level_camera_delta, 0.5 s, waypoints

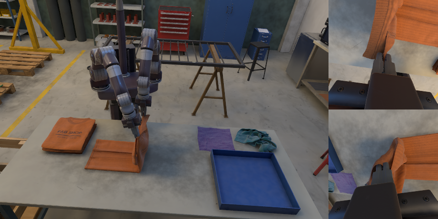R -112 833 906, 28 96 -11, -96 28 2, 2. L -90 836 1109, 0 100 0, -100 0 5, 6. Base. Camera 1952, 3 58 81, 100 -5 0

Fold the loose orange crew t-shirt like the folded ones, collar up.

R526499499500500499498 L525500499500500499501 B490476500
